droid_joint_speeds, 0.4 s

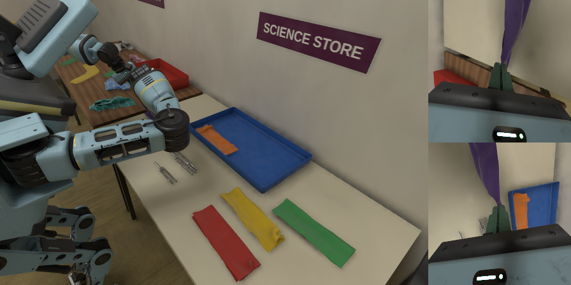R joints 120 24 -82 105 68 -82 -11, 555 -26 185, 44 18 -88, 89 0 45, 2. L joints 134 55 -100 114 81 -65 -31, 557 221 184, 43 -19 -88, -90 1 -44, 2. Torso joints 372. Base. Camera 105 -842 714, 53 58 -62, 75 -66 2

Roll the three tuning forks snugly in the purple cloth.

[-0.08, 0.05, -0.13, 0.34, -0.13, -0.03, 0.32, 0.97, -0.10, 0.14, -0.06, 0.36, -0.23, -0.01, 0.27, 0.97, 0.000, 0.000, 0.000, 0.000]
